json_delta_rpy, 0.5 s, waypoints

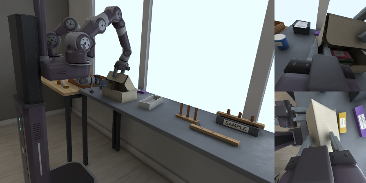R 478 8 179, 1 45 -89, 100 2 2, 63. L 448 112 114, 99 -4 -16, -4 -100 1, 22. Base. Camera -382 -1111 445, 67 69 -26, 73 -68 6

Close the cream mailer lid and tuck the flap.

{"right": {"position": {"x": -3.4, "y": 1.0, "z": -8.4}, "rotation": {"roll": 0.4, "pitch": -5.5, "yaw": 0.5}, "grip": 0.56}, "left": {"position": {"x": -27.1, "y": 43.7, "z": 27.2}, "rotation": {"roll": -5.3, "pitch": 13.4, "yaw": -16.7}}, "base": {"forward": 0.0, "left": -0.2, "turn_left": 0.0}}
